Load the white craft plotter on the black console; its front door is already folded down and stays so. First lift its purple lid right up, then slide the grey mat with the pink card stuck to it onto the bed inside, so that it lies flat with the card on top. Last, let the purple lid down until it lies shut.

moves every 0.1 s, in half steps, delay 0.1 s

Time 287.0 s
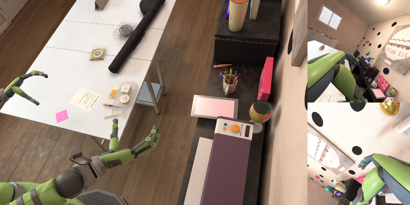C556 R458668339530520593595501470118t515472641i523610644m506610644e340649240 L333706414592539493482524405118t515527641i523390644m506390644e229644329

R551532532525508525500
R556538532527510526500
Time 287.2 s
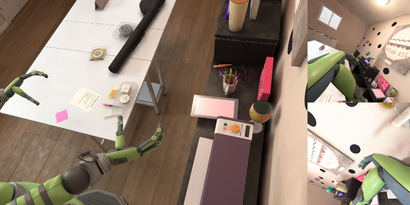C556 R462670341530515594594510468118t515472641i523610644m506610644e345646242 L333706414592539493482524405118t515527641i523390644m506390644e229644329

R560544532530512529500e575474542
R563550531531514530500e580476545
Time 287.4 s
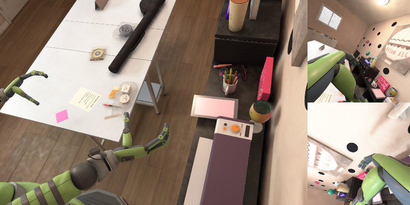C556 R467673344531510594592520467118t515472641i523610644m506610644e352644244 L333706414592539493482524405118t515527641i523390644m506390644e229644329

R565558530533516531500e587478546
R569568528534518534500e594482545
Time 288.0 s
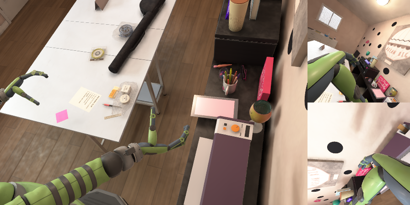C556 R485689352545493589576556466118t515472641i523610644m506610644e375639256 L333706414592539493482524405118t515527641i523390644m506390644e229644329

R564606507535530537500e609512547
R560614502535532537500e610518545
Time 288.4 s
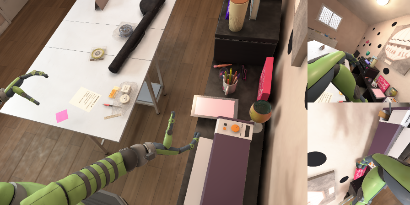C556 R496704353560488579558575468118t515472641i523610644m506610644e394641264 L333706415592539493482524405118t515527641i523390644m506390644e229644329

R541626488530536534500
R534630484528536533500
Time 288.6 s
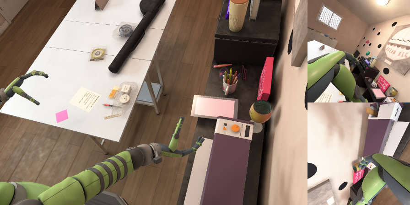C556 R503717353571487569543586472118t515472641i523610644m506610644e404644268 L333706415592539493482524405118t515527641i523390644m506390644e229644329

R525630479526538532500
R518628475524538531500
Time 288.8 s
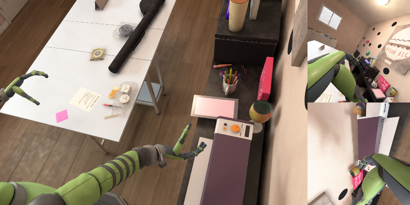C556 R506726351577489562534591474118t515472641i523610644m506610644e413647271 L333706415592539493482524405118t515527641i523390644m506390644e229644329

R510624473521538529500e587552528
R503620472520538526500e583556524
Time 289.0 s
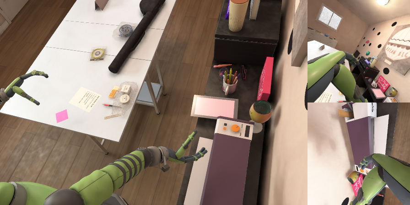C556 R509741349587493549519596480118t515472641i523610644m506610644e421651275 L333706415592539493482524405118t515527641i523390644m506390644e229644329

R497614471516536525500e577556521
R491608470516534522500e568556521
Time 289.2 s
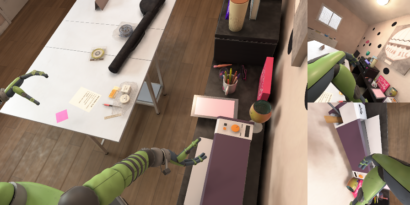C556 R510752346592498539509598484118t515472641i523610644m506610644e428656277 L333706415592539493482524405118t515527641i523390644m506390644e229644329

R486600470514532521500e560552519
R483592473511530517500e554552517
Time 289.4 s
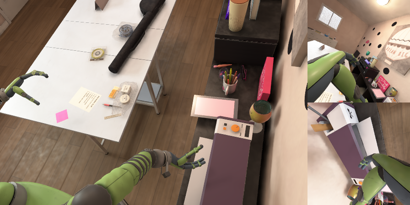C556 R510760344595501531503599487118t515472641i523610644m506610644e434661279 L333706415592539493482524405118t515527641i523390644m506390644e229644329

R482582474509528516500e548548516
R481572476508526515500e541544513
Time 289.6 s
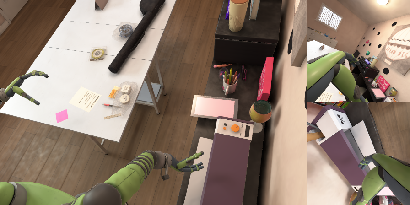C556 R509769341597506522496600491118t515472641i523610644m506610644e439665280 L333706414592539493482524405118t515527641i523390644m506390644e229644329

R482562479507522513500e536538510
R483552482504518509500e529534509
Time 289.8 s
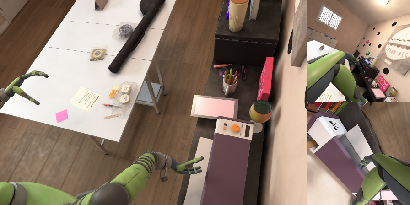C556 R508778337599511512489599495118t515472641i523610644m506610644e443669281 L333706415592539493482524405118t515527641i523390644m506390644e229644329

R485542485502516508500e523528508
R486530488503512506500
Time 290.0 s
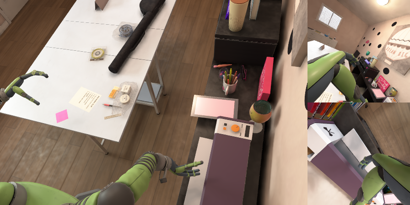C556 R506783335599514507486599498118t515472641i523610644m506610644e446672282 L333706414592539493482524405118t515527641i523390644m506390644e229644329

R490520493503508504500
R494510494
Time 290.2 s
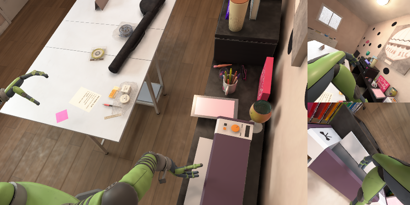C556 R505787334599516502484599499118t515472641i523610644m506610644e448674283 L333706415592539493482524405118t515527641i523390644m506390644e229644329

hold
hold
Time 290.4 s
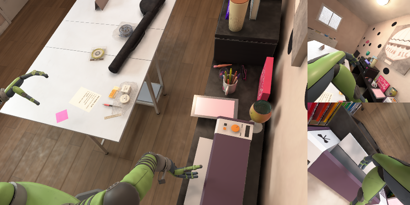C556 R505788334599517501483599500118t515472641i523610644m506610644e448675283 L333706414592539493482524405118t515527641i523390644m506390644e229644329

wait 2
R496496498
hold
R495494497
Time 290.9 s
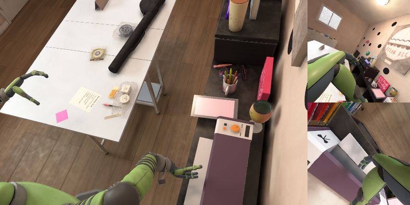C556 R504788334599517501483599500118t515472641i523610644m506610644e448676283 L333706414592539493482524405118t515527641i523390644m506390644e229644329

R496496498
hold
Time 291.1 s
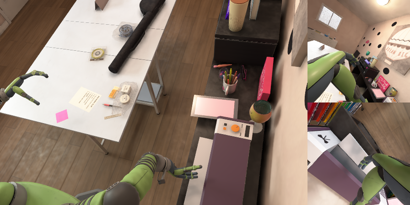C556 R504788333599517501483599500118t515472641i523610644m506610644e448675283 L333706414592539493482524405118t515527641i523390644m506390644e229644329

hold
R507504495t500503501i500497500m500497500
R516510491t500508502i500492500m500492500
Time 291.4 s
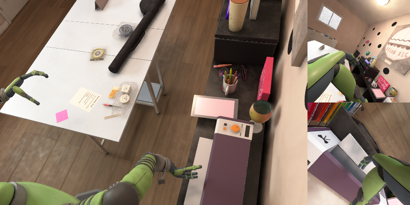C556 R504788333599517501483599500118t515472641i523610644m506610644e448675283 L333706414592539493482524405118t515527641i523390644m506390644e229644329

R536512483t500510502i500488500m500488500
R552510480t500510503i500488500m500488500
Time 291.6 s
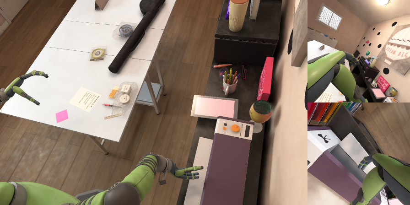C556 R506789333599517501483599500111t515478643i523604644m506605644e449676283 L333706415592539493482524405118t515527641i523390644m506390644e229644329

R565506476t500511501i500488500m500488500
R566500474499502502500t500510500i500488500m500488500
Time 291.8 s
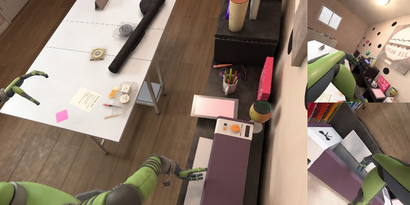C556 R511790331599517501483599500097t515484644i523596644m506597644e450677282 L333706414592539493482524405118t515527641i523390644m506390644e229644329

R557484478i500488500m500488500
R542464484501500503500t500505500i500488500m500488500
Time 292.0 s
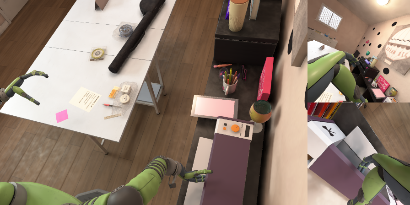C556 R517790329598518500482598500082t515491644i523588644m506589644e450678281 L333706414592539493482524405118t515527641i523390644m506390644e229644329

R528440490501500503500t500503497i500498500m500497500
R518422492501500503500t500508499i500502500m500502500
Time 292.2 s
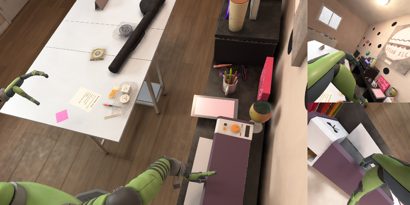C556 R520789328598518500482598500079t515490645i523584644m506584644e449676280 L333706415592539493482524405118t515527641i523390644m506390644e229644329

R518412492500500504500t500508501m500504500
R524412490500500504500t500512502
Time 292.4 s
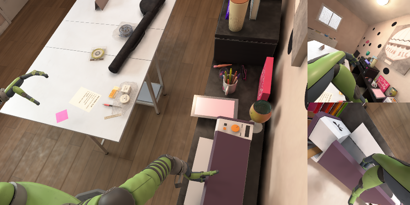C556 R522781327598520500480598500075t515496644i523587644m506586644e446672279 L333706414592539493482524405118t515527641i523390644m506390644e229644329

R533416488500500504500t500502501i500498500m500498500
R541420488499500506500t500509502i499490499m500494499e467468480
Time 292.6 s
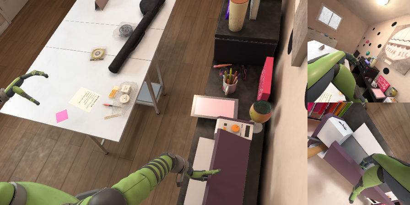C556 R524774326598521500479598500070t515503645i523589644m506587644e441667277 L333706414592539493482524405118t515527641i523390644m506390644e229644329

R550426483499500506500t500519503i499482498m500490498
R556430480501500507500t501530502i499477496m500489497
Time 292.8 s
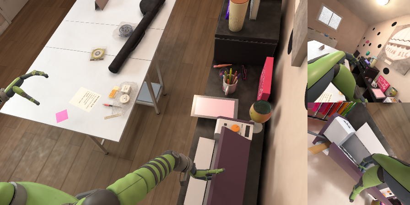C556 R527769326597523500477597500068t515503646i523587644m506585644e438664276 L333706414592539493482524405118t515527641i523390644m506390644e229644329

R564440477t501522501i499483497
R569446478500500504500t501517499i499485497m500489499
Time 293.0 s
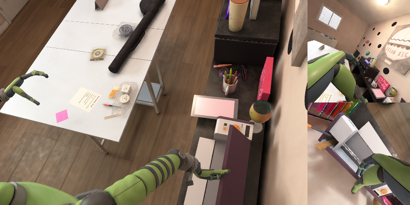C556 R533762324597526500474597500033t516526648i522571642m506576641e436662274 L333706414592539493482524405118t515527641i523390644m506390644e229644329

R575458474500500504500t499479498i501505503m500498503
R578466473499500506500i502509504m500501503
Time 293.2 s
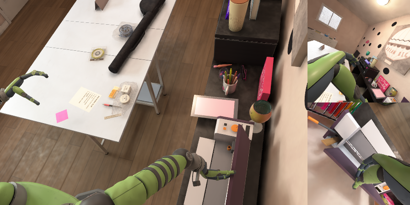C556 R538758322596526500474596500022t516532648i522566641m506573641e436662273 L333706414592539493482524405118t515527641i523390644m506390644e229644329

R573476473500500504500i502511504
R562486477500500504500i502506502
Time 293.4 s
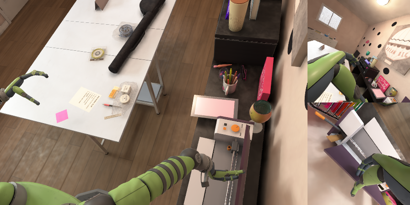C556 R546755320596529500471596500046t515512647i523574644m506573644e438664272 L333706415592539493482524405118t515527641i523390644m506390644e229644329

R548494482
R534498487i501501500
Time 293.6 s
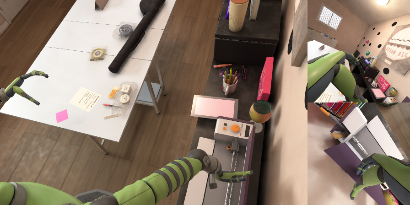C556 R551754318595530500470595500051t515509646i524576645m506573644e440666272 L333706415592539493482524405118t515527641i523390644m506390644e229644329

R521502491500498500500
R514500491i500499500
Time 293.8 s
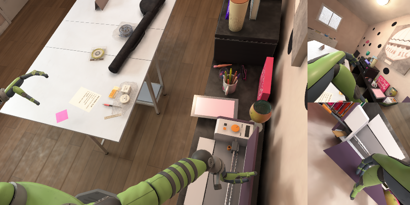C556 R554754317595531500469595500052t515508646i524577645m506573644e442668271 L333706415592539493482524405118t515527641i523390644m506390644e229644329

Ri499498500
hold
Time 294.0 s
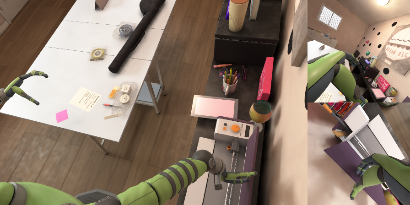C556 R554754317595532501468595500052t515508646i524577644m506573644e442668271 L332706415592539493482524405118t515527641i523390644m506390644e229644329

Ri499497500
Ri500497500
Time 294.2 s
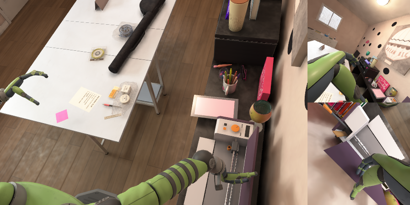C556 R554754317595532500468595500052t515508646i523576644m506573644e442668271 L333706415592539493482524405118t515527641i523390644m506390644e229644329

Ri500496500
R511500497t500502500m500497500
R505504503t500504500i500495500m500495500
R498508512500496496500m500495500
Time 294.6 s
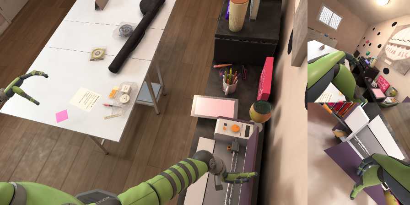C556 R554755317595533500467595500051t515508646i523576644m506573644e443668271 L333706415592539493482524405118t515527641i523390644m506390644e229644329

R482518529499490497500t500504500
R464526547499486497500t500503500i500496500
